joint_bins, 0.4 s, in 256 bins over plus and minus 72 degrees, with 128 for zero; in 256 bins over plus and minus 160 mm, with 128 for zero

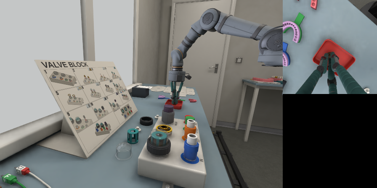R joints 45 -10 58 82 -12 48 -122, 531 -359 24, 0 1 -100, -97 26 1, 11. Torso joints 772. Camera 496 542 269, 27 -94 -22, -96 -28 3

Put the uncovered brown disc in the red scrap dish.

128 128 128 128 128 128 128 45 128
